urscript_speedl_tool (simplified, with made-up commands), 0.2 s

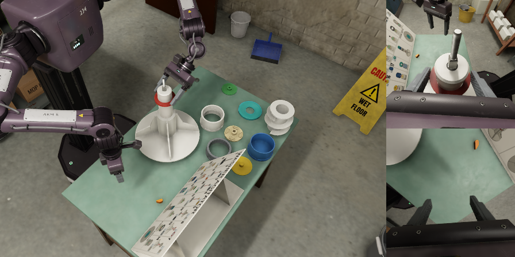R -247 1044 554, 0 100 1, 29 1 -96, 77. L -85 927 809, -56 61 -56, -70 0 71, 80. Base. Camera 1915, 2 82 58, 100 -2 0

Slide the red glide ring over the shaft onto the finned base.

right: speedl(in_tool([0.000, 0.000, 0.000, 0.00, 0.00, 0.00]), a=5)
right: rq_move(76)
left: speedl(in_tool([-0.083, 0.002, 0.062, 0.00, 0.00, 0.00]), a=5)
left: rq_move(87)
set_base([0.000, 0.000, 0.00])
